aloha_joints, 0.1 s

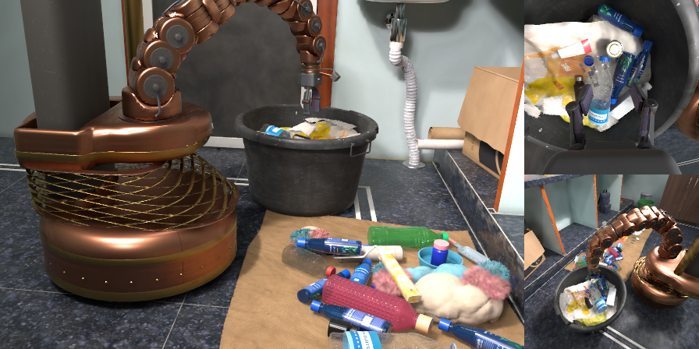R joints -27 19 -18 14 15 21 75, 477 452 363, 7 -6 -100, -42 -91 3, 63. Torso joints 112. Camera 498 -1346 808, -10 93 -36, 99 11 2
[-0.478, 0.326, -0.309, 0.251, 0.267, 0.368, 1.317, 0.65, 0.112]

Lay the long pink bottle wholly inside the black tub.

[-0.461, 0.297, -0.279, 0.296, 0.290, 0.346, 1.151, 0.65, 0.112]
